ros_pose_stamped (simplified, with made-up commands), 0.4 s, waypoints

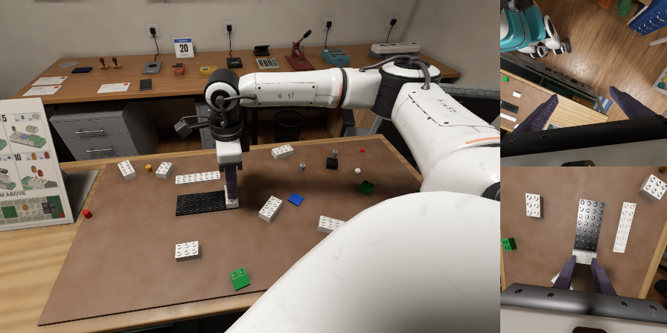R 459 -296 921, 0 -1 -100, 83 -56 0, 37. L 332 376 1275, 0 0 -100, 0 100 0, 128. Base. Head -43 43. Camera 131 -57 1370, 53 -50 -68, -68 -73 0
right_pose: {position: {x: 0.4587, y: -0.2963, z: 0.9214}, orientation: {x: 0.884, y: 0.468, z: -0.002, w: 0.002}}
right_gripper: {position: 0.0374}
left_pose: {position: {x: 0.3325, y: 0.3758, z: 1.2746}, orientation: {x: 0.000, y: -1.000, z: 0.000, w: 0.000}}
left_gripper: {position: 0.1280}
base: {forward: 0.0000, left: 0.0000, turn_left: 0.000}
head: {pan: -0.748, tilt: 0.752}

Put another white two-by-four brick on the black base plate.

right_pose: {position: {x: 0.4313, y: -0.3109, z: 0.9356}, orientation: {x: 0.926, y: 0.377, z: -0.002, w: 0.003}}
left_pose: {position: {x: 0.3319, y: 0.3761, z: 1.2748}, orientation: {x: 0.000, y: -1.000, z: 0.000, w: 0.000}}
base: {forward: -0.0002, left: -0.0001, turn_left: 0.000}
